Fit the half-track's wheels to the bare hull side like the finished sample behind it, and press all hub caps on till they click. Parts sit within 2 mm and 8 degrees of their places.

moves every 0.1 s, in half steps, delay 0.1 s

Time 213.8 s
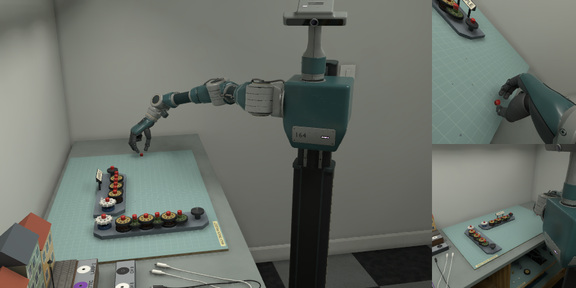C519 R416664726500600502409501458022t514528624i524565625m506565625r490540566l479539560e504594696

R500518494
R502506496
hold
hold
hold
hold
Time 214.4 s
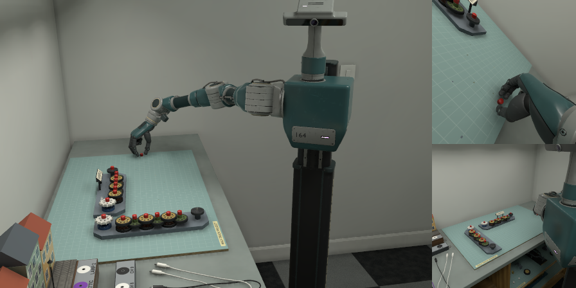C519 R415667726500600502409501458022t514528624i524565625m506565625r490540566l479539560e503597695

hold
Rt501506500i500496500m500495500
hold
Rt500505500i499496500m500495500
Rt500505500i499496500m500495500
Rt500505500i500496500m500495500
Rt500503500i500495500m500495500
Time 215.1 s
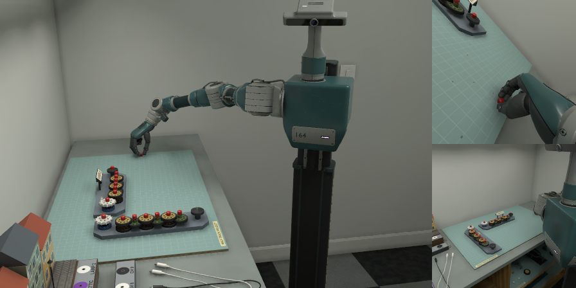C519 R415667726500600502409501458009t515535625i523560625m506558626r490540566l479539560e503597695

Rt500503499i500499500m500499499
Rt500505498m500499498r500500498l500500498
Rm500499499r500500497
Rl500500497
Ri499498499r499501498
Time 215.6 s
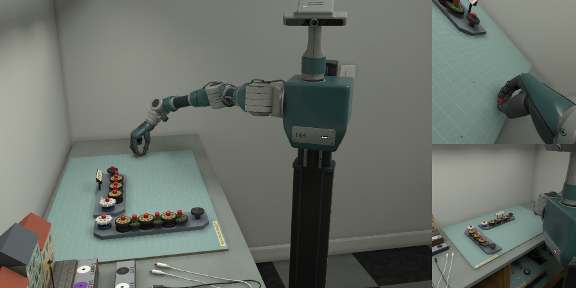C519 R415667726500600502409501458008t515536624i524560626m507558626r491540564l479539558e503597695

hold
hold
R502474494
R501452486500498500500
R497448462500494500500
